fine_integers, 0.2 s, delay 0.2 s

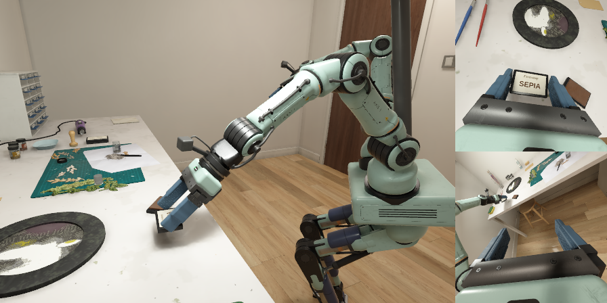R 315 -89 236, 39 80 -44, 71 -57 -41, 94. L 399 653 55, 57 46 -68, 63 -77 0, 74. Camera 111 1069 351, 34 -89 -31, -93 -36 2
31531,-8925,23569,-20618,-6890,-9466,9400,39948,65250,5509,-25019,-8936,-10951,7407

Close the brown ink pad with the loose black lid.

31526,-8923,23574,-20616,-6890,-9466,9400,43005,58904,6586,-27133,-4891,-11864,6407
